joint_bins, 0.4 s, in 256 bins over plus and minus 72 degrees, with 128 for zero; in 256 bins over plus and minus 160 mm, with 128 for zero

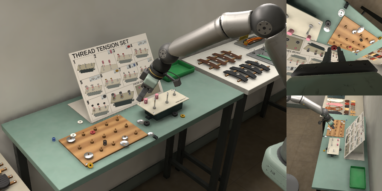R joints 36 29 -20 99 28 30 -31, 436 -475 995, 32 -30 -90, 68 73 0, 19. Torso joints 517. Base. Camera 998 555 1685, -42 -75 -50, -88 46 4

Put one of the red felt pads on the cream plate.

128 128 128 128 128 128 128 34 128 128 128 105
